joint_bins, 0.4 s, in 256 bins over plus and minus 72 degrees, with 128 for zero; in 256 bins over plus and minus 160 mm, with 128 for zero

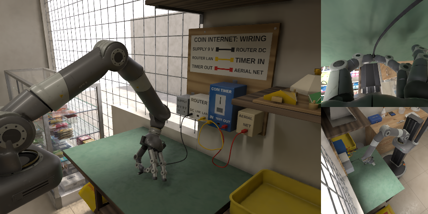R joints 15 54 7 89 -37 83 77, 512 -116 826, -53 -4 -85, -16 -98 14, 4, tips 0 -17 158, 30 106 170, 0 10 161, -30 106 170. Torso joints 763. Camera -170 -693 1384, 79 55 -27, 58 -82 0

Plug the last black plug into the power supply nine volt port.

118 126 128 119 107 149 92 0 128 133 124 128 122 131 128 121 122 128 122 131 128
